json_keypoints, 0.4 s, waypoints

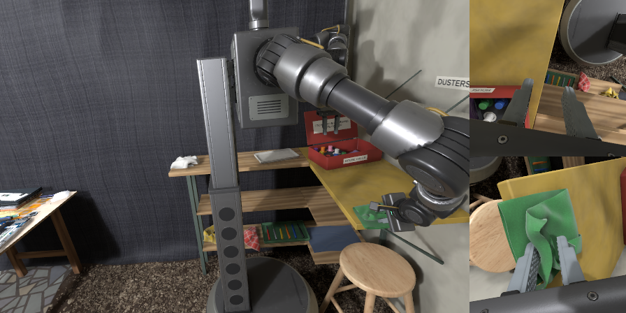R 406 -215 31, 3 77 -64, 2 64 77, 24. L 349 98 246, 0 0 -100, -100 3 0, 36. Base. Camera -72 -891 548, 0 93 -36, 100 -4 -8
{"right": {"points": [403.4, -306.9, 107.5, 406.0, -229.1, 13.6, 406.9, -200.8, 47.4]}, "left": {"points": [348.8, 98.0, 366.3, 321.2, 98.9, 246.2, 377.4, 97.0, 246.4]}, "base": [0.0, 0.0, 0.000]}

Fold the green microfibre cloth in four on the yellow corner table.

{"right": {"points": [403.2, -304.7, 110.8, 405.5, -227.0, 16.8, 406.5, -198.7, 50.6]}, "left": {"points": [348.9, 98.2, 366.3, 321.2, 99.1, 246.2, 377.4, 97.2, 246.4]}, "base": [-0.1, 0.0, 0.000]}
